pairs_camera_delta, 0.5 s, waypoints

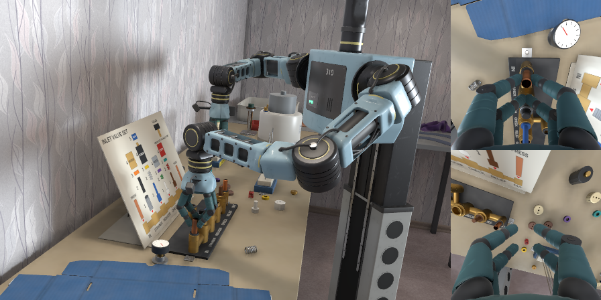R -28 -29 1476, -7 97 25, -12 -26 96, 23, tips 19 -20 131, 19 20 131, -19 20 131, -19 -20 131. L -72 178 1115, -6 96 26, -97 -11 20, 9, tips 19 13 130, 19 -12 131, -19 -6 128, -19 5 129. Base. Camera 1348, 7 -96 -25

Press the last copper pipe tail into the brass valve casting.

R: position x=+0 y=+0 z=+0 grip=+1 thumb thumb_x=+0 thumb_y=+0 thumb_z=+0 index index_x=+0 index_y=+0 index_z=+0 middle middle_x=+0 middle_y=+0 middle_z=+0 ring ring_x=+0 ring_y=-1 ring_z=+1 | L: position x=+0 y=+13 z=+4 grip=-9 thumb thumb_x=+0 thumb_y=-38 thumb_z=-29 index index_x=+0 index_y=+49 index_z=-55 middle middle_x=+0 middle_y=+43 middle_z=-49 ring ring_x=+0 ring_y=-43 ring_z=-50
